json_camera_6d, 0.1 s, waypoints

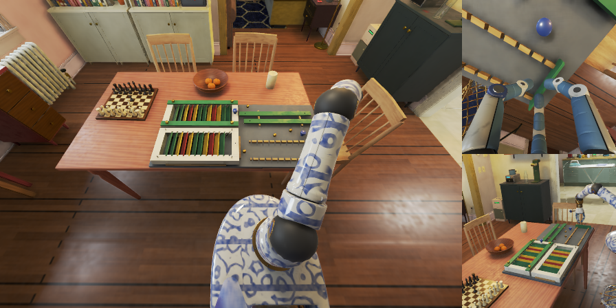R 463 -87 860, -4 54 84, 100 3 3, 22, tips 0 -19 147, 16 9 146, -16 10 146. Base. Head 0 57. Camera 783, 0 -54 -84
{"arm": {"position": [0.463, -0.087, 0.860], "rotation": [0.009, -0.840, 0.542, 0.999, 0.027, 0.025], "gripper": 0.022, "thumb": [0.000, -0.019, 0.147], "index": [0.016, 0.009, 0.146], "middle": [-0.016, 0.010, 0.146]}, "base": [0.000, 0.000, 0.000], "head": [-0.001, 1.001]}

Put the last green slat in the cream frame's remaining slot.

{"arm": {"position": [0.490, -0.078, 0.874], "rotation": [0.009, -0.840, 0.542, 1.000, 0.008, -0.004], "gripper": 0.022, "thumb": [0.000, -0.019, 0.147], "index": [0.016, 0.009, 0.146], "middle": [-0.015, 0.010, 0.146]}, "base": [0.000, 0.000, 0.000], "head": [0.002, 0.988]}
